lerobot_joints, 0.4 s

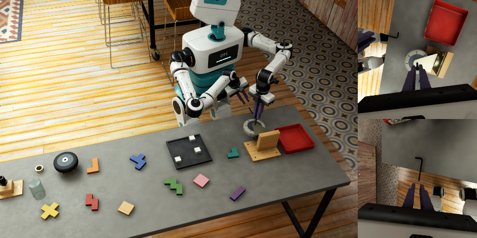R joints 73 17 -87 130 -121 74 128, 281 93 909, 13 48 -87, -23 -84 -50, 16. L joints 103 4 -90 69 -79 95 164, 497 -20 1023, 1 0 -100, 99 16 1, 12. Torso joints 355. Base. Camera 1456 -1081 2342, -61 37 -70, 52 86 0
{"right_j1.pos": 73.5, "right_j2.pos": 17.5, "right_j3.pos": -87.2, "right_j4.pos": 130.4, "right_j5.pos": -121.4, "right_j6.pos": 74.2, "right_j7.pos": 127.9, "right_grip.pos": 12, "left_j1.pos": 102.8, "left_j2.pos": 4.1, "left_j3.pos": -89.6, "left_j4.pos": 68.7, "left_j5.pos": -78.9, "left_j6.pos": 95.5, "left_j7.pos": 164.4, "left_grip.pos": 9, "t1.pos": 354.7, "forward.pos": 0.0, "left.pos": 0.0, "turn_left.pos": 0.0}

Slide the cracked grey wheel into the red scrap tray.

{"right_j1.pos": 73.5, "right_j2.pos": 17.5, "right_j3.pos": -87.2, "right_j4.pos": 130.4, "right_j5.pos": -121.4, "right_j6.pos": 74.2, "right_j7.pos": 127.9, "right_grip.pos": 12, "left_j1.pos": 103.6, "left_j2.pos": 3.8, "left_j3.pos": -89.2, "left_j4.pos": 68.1, "left_j5.pos": -78.4, "left_j6.pos": 96.4, "left_j7.pos": 164.1, "left_grip.pos": 6, "t1.pos": 354.7, "forward.pos": 0.0, "left.pos": 0.0, "turn_left.pos": 0.0}
